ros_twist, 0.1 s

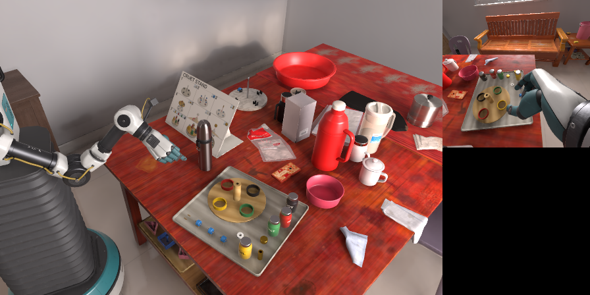R 614 -304 318, 63 11 -77, 17 -99 -1, 26, tips 15 18 125, 15 75 126, 6 43 74, -10 40 66, -21 39 60. Base. Camera 408 -1228 1124, 28 72 -64, 93 -37 0

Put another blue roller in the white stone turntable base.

twist: {linear: {x: -0.002, y: -0.077, z: -0.170}, angular: {x: 0.00, y: -0.01, z: 0.26}}
gripper: {position: 0.026}
thumb: {thumb_x: 0.000, thumb_y: 0.000, thumb_z: 0.000}
index: {index_x: 0.000, index_y: 0.000, index_z: 0.000}
middle: {middle_x: 0.000, middle_y: 0.000, middle_z: 0.000}
ring: {ring_x: 0.000, ring_y: 0.000, ring_z: 0.000}
little: {little_x: 0.000, little_y: 0.000, little_z: 0.000}
cmd_vel: {linear: {x: 0.000, y: 0.000}, angular: {z: 0.00}}
